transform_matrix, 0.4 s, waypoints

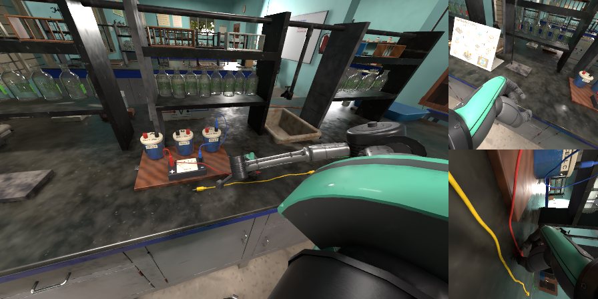R 355 -488 13, -32 -63 -70, 89 -46 1, 1, tips 15 36 124, 16 59 125, 6 44 68, -10 41 60, -21 40 54. L 432 297 222, 17 -69 -70, -97 -25 0, 16, tips 15 -25 124, 15 -69 126, 6 -44 74, -10 -40 66, -22 -39 60. Base. Head -41 33. Camera 103 -58 479, 59 -55 -59, -65 -76 5
right matrix: 0.327 0.890 -0.317 0.355 0.624 -0.456 -0.635 -0.488 -0.710 0.010 -0.705 0.013; gripper: 0.001; thumb: 0.015 0.036 0.124; index: 0.016 0.059 0.125; middle: 0.006 0.044 0.068; ring: -0.010 0.041 0.060; little: -0.021 0.040 0.054
left matrix: 0.178 -0.968 0.175 0.432 -0.680 -0.250 -0.689 0.297 0.711 0.004 -0.703 0.222; gripper: 0.016; thumb: 0.015 -0.025 0.124; index: 0.015 -0.069 0.126; middle: 0.006 -0.044 0.074; ring: -0.010 -0.040 0.066; little: -0.022 -0.039 0.060
base: 0.000 0.000 0.000
head: -0.715 0.577

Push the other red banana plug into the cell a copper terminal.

right matrix: 0.333 0.886 -0.322 0.340 0.622 -0.464 -0.631 -0.462 -0.709 0.010 -0.705 0.034; gripper: 0.000; thumb: 0.016 0.042 0.122; index: 0.016 0.054 0.123; middle: 0.006 0.044 0.066; ring: -0.010 0.042 0.059; little: -0.021 0.041 0.053
left matrix: 0.174 -0.970 0.173 0.432 -0.680 -0.245 -0.691 0.297 0.712 0.002 -0.702 0.222; thumb: 0.016 -0.025 0.124; index: 0.016 -0.068 0.126; ring: -0.010 -0.041 0.065; little: -0.022 -0.039 0.059
base: 0.000 0.000 0.001
head: -0.714 0.577
